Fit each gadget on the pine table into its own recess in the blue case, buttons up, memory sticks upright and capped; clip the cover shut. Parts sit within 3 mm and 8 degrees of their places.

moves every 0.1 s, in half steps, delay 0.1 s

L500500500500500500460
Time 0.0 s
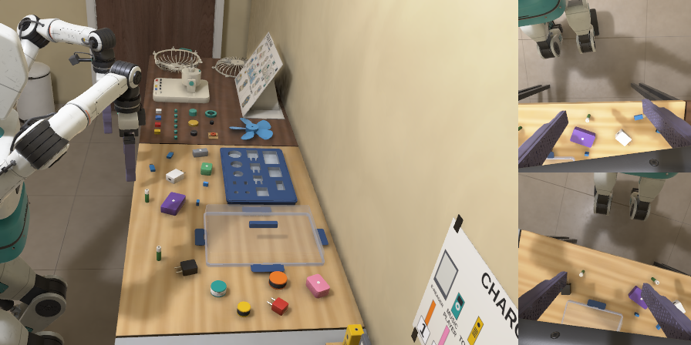C533 R428702554500600500476500597128e399648486 L398706622500600500475500597128e335652661

L504510506496494499460
L513526518493484497460
L522546532484470496500e497550542
L529562541475458497460
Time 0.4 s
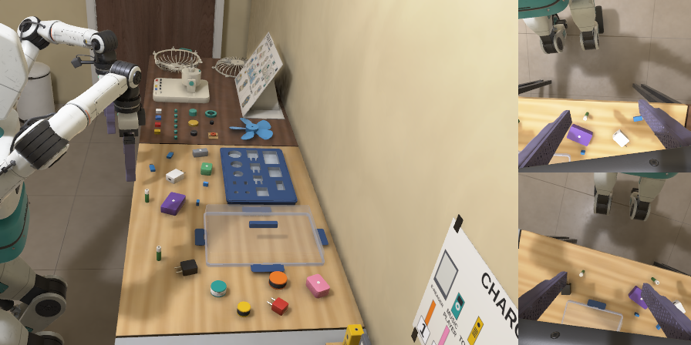C533 R428702554500600500476500597128e399648486 L400710624502600496467505594105e334654663

L533570547469448497460e482578557
L533572547464442499461e475582555
L533572547461440502500
L534568545461440507500
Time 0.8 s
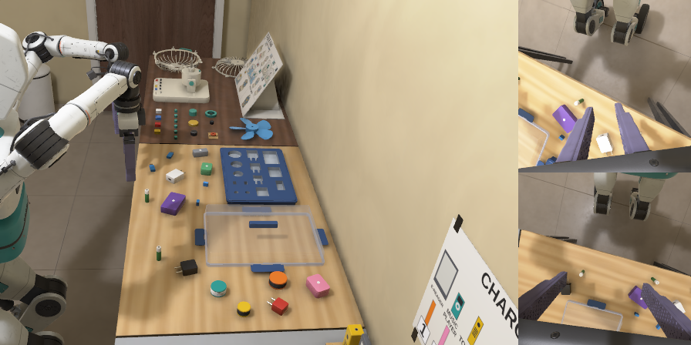C533 R428702554500600500476500597128e399648486 L407725634509596473433526570036e331670675

L532566544460442510500e483568528
L530566544458444514500
L530566544457446518500
L532566544455448521500
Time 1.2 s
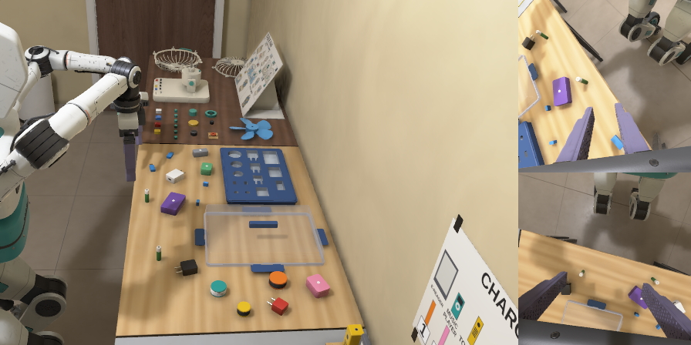C533 R428702554500600500476500597128e399647486 L414740644517584449409533524036e327684681

L534568545457452524500e518548505
L534568545458456525500e530548501
L529564541464464522500e545536496
L527554536469472518500
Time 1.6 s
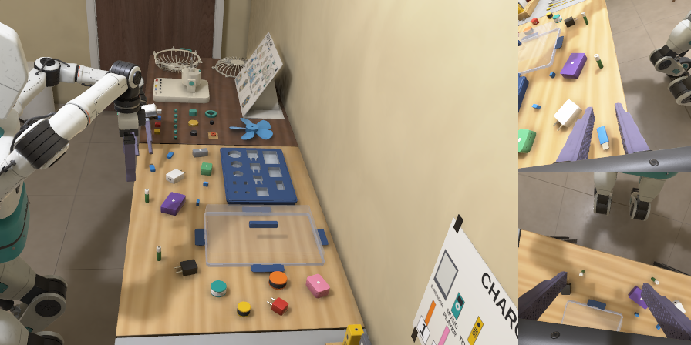C533 R428702554500600500476500597128e399647486 L421755654523568431403515482036e332695682

L523544528477480515500
L517534522483486511500
L510520512492492505500
hold
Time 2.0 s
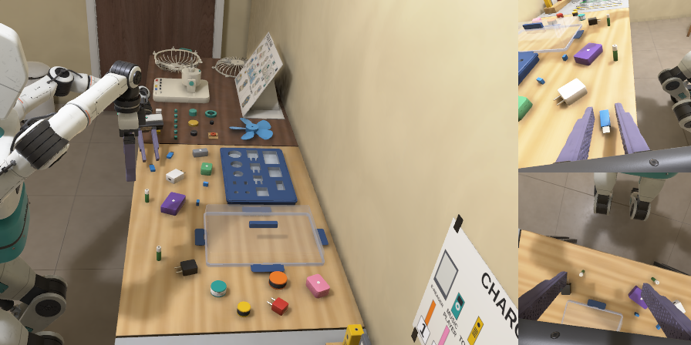C533 R428702554500600500476500597128e399648486 L425764660527559424406500467036e343702680

hold
hold
L499502502
L501512503
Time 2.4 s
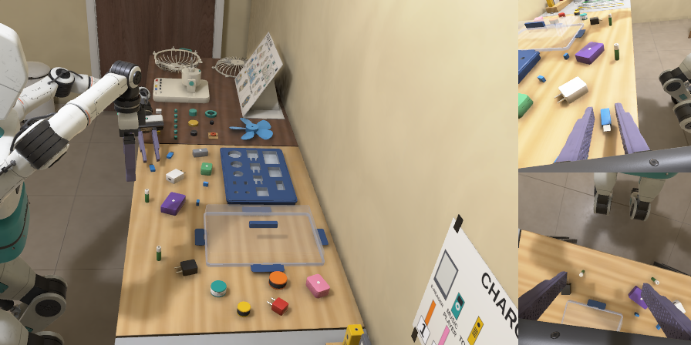C533 R428702554500600500476500597128e399648486 L426764660527559424406500467036e343702679

L501522503
L499524502
L500522500
L500512500500498500500
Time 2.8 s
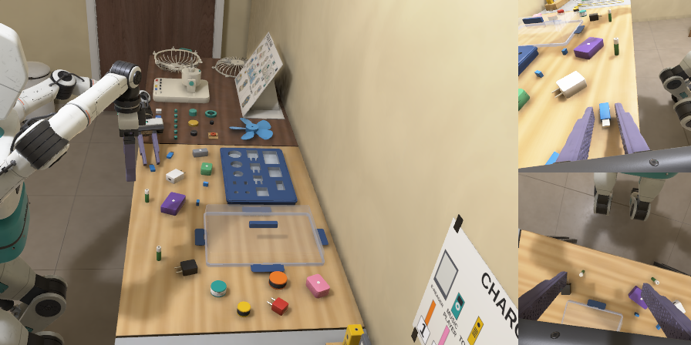C533 R428702554500600500476500597128e399648487 L425769661527559424406500467036e344704679

L500504500
L500500500
hold
L500500500500500500472
hold
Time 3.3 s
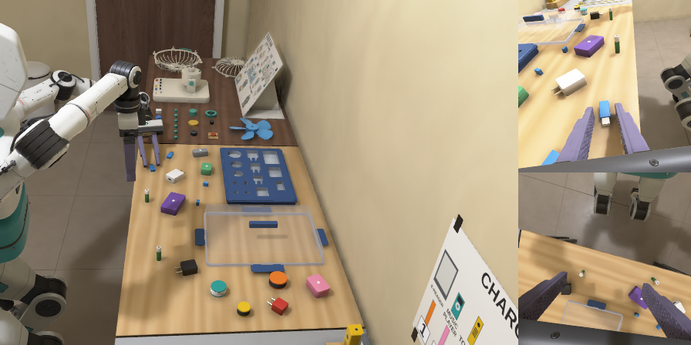C533 R428702554500600500476500597128e399648487 L426770661528559424406500466036e344705679

L500500500
hold
hold
hold
R503502497 L501498498
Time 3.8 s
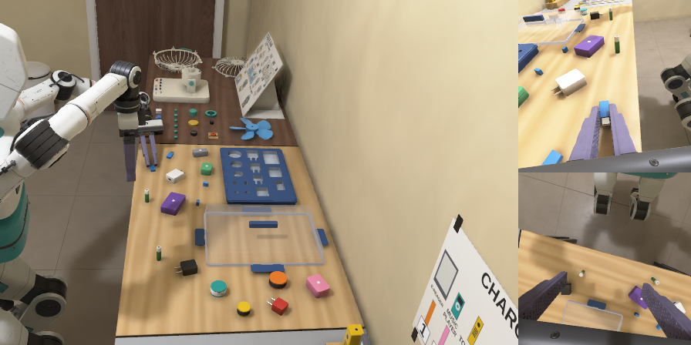C533 R428702554500600500476500597128e399648487 L426770661528559424406500466017e344705679

R513508482501504496500 L502486494
R529518464503510493500 L506472490503502497500
R546526441504516489500 L513466471514508486500
R559536424505520487500e496512426 L522468453524514471500
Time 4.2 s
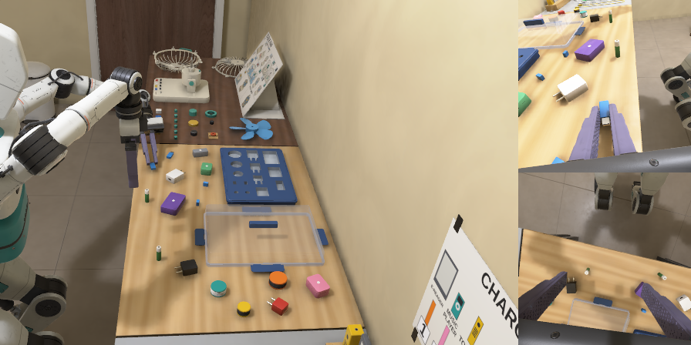C533 R433704549504600501481499598128e399648482 L427766659528560425406503467017e343703680

R561540414506524483500e489514417 L527470440533520459500
R557540408506528483500e484520413 L530474434541526454500
R547542400507532488500e483528410 L530476434546528453500
R538544397507532492500e479534410 L529478436547530456500
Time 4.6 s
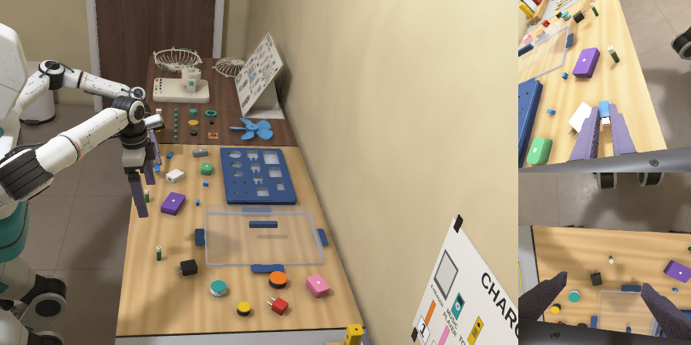C533 R446713529516599504500496600128e397652464 L433760645537569438409539490017e336697682

R522542399505530498500e483546416 L528480438549532461500
R508540400504528501500e485554421 L527482440551534462500
R496540398503530508500e483558427 L527482442552534464500
R485540394501530513500e481562433 L527482442553536469500
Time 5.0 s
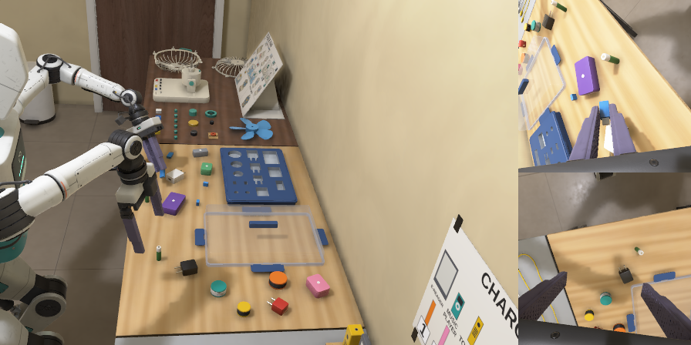C533 R449723507518598505523491597128e393662445 L439756632546577455427561530017e336691681

R477540393498530516500 L527482442556536472500e544456474
R469538396497528518500 L529482442557536475500
R468530411496522516500 L529480441558536477500
R475526426495516513500 L530480439558538482500
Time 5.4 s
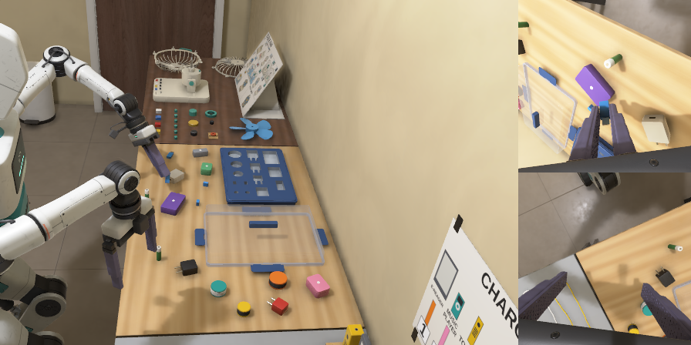C533 R444731484507600503545495589128e387675431 L445752619553581475454552572017e345681675

R483520444496510511500 L528480438556536487500
R487514461497508507500 L527480440551532490500
R493506480 L527480446544528491500
L523484451538524495500
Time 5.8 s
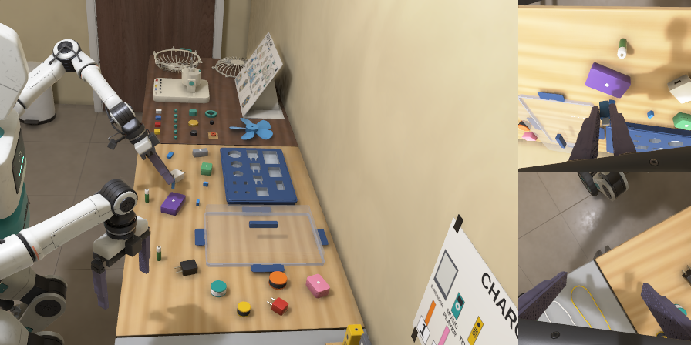C533 R440735473500600500552500586128e383681426 L451747605557582495481519596017e360669660

L518488460529518498500e534472440
R500500500 L513490471518512498500
L508494486509506499500
hold
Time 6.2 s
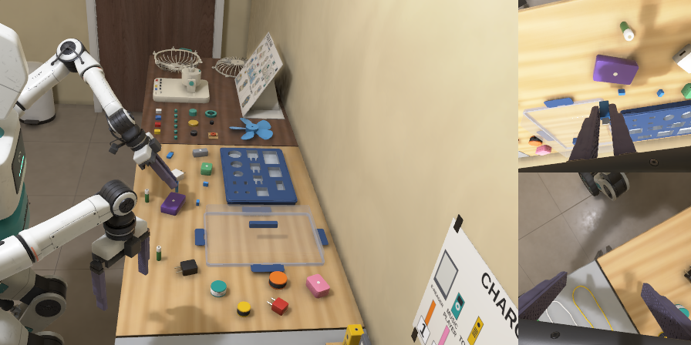C533 R440735472500600500552500586128e383682425 L455745597559581504493501600017e368663647

hold
hold
B501500503
B506500513
B512500527
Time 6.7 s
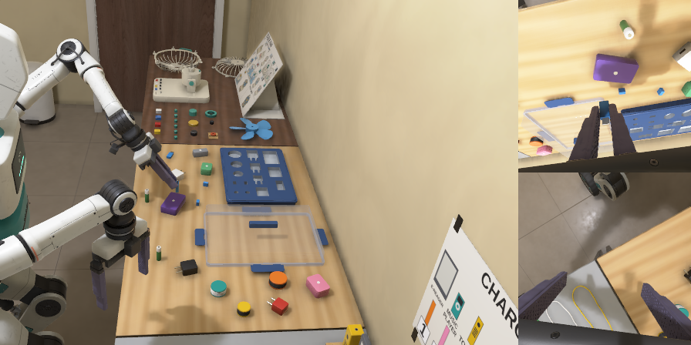C533 R440735473500600500551500586128e383682426 L455744597559581504493500600017e368663647

R503500503 B519501541
R503500503 L501502503 B524501553
L499502504 B527501562
B530502568
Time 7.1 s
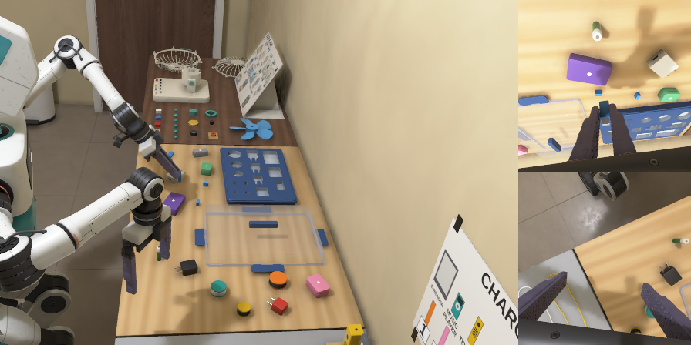C533 R455735490500600500541500591128e404682436 L455744615558581511481500598017e363663654

R499500502 B532502571
B532502572
B531502569
B528502564
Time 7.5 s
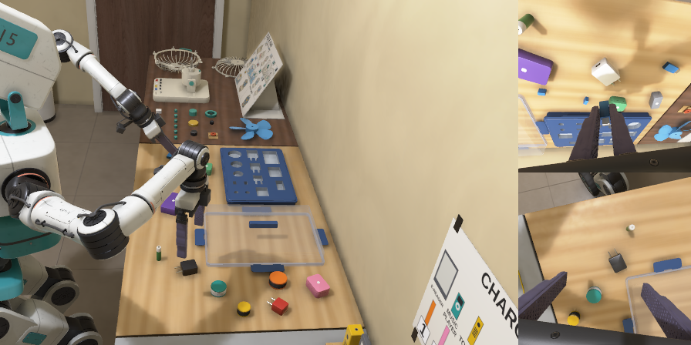C533 R477735526500600500520500598128e438681462 L449745648554581523461501592017e351663666

B524502556
L500498500502500501500 B520501545
R499500497 B515500532
L501500498 B508500519
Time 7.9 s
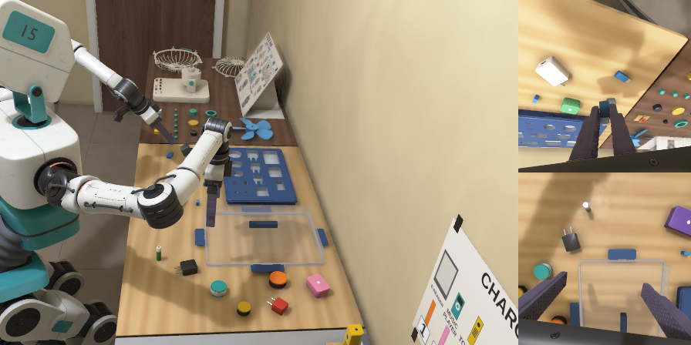C533 R488735557500600500503500600128e461681488 L440745673549581532445500584017e340663674

R500500496 L501500496 B503500504
L501498496 B505500489
B512500474
R503502499 B520499460
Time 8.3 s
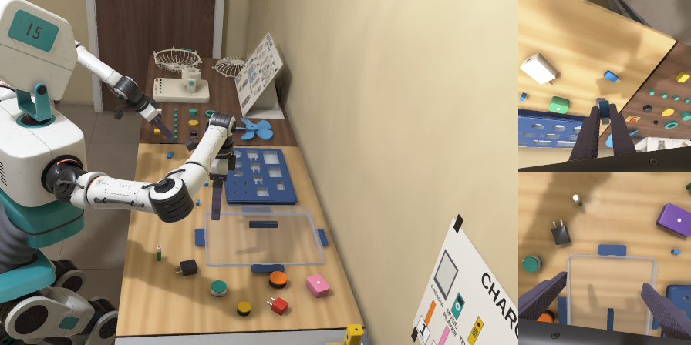C533 R490735561500600500501500600128e465682492 L440744676549581533444500583017e341663675

L502502501 B526499447
L503500499 B531499438
R501500498 L503500499 B534498432
B535497429
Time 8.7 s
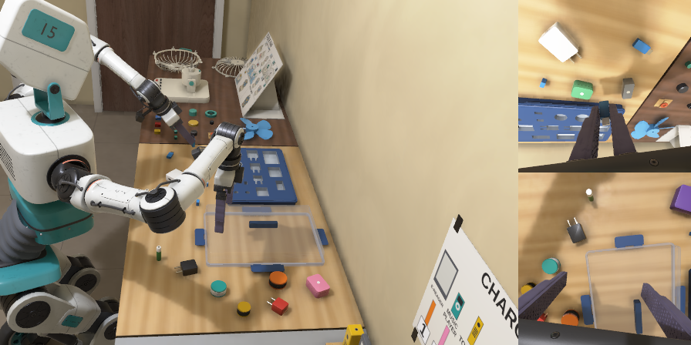C533 R496735546500600500516500599128e461682482 L465744668553581525457500590017e367663682

L501500498 B534498430
B532498434
B528498442
B523499452
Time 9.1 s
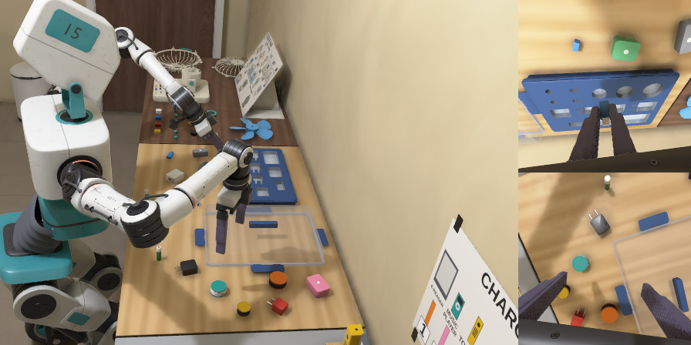C533 R501735525500600500537500593128e453682469 L496745650557581514477500597017e404663685

R500500500 B517500464
R499498502 B510500478
L497500501
R499498502 L497500503
